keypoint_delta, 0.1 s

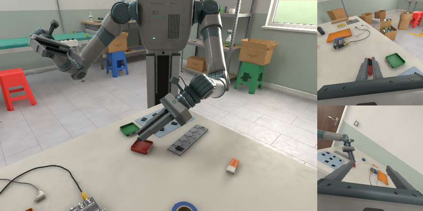R -339 180 707, 67 14 -73, -63 -41 -66, 128. L -52 396 537, -78 55 -31, -37 0 93, 15. Camera 1245, 0 47 88, 100 -1 0

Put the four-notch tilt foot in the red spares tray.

R500500500500500500500499500 L497505494507500484497500511
